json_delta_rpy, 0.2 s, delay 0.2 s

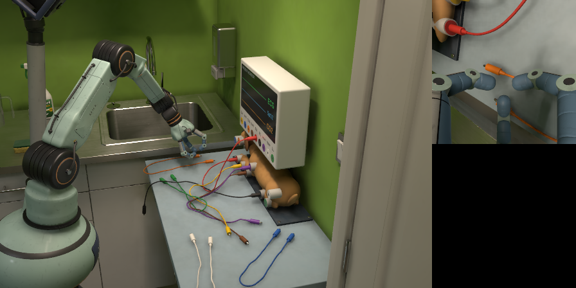R 481 348 54, 50 -17 -85, -81 25 -53, 24, tips 0 -20 132, 17 10 132, -17 10 132. Camera 130 -1302 887, 23 88 -43, 97 -25 -1

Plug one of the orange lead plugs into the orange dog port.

{"arm": {"position": {"x": 14.1, "y": 1.2, "z": -7.9}, "rotation": {"roll": 0.0, "pitch": 0.0, "yaw": -1.3}, "grip": 0.18}}
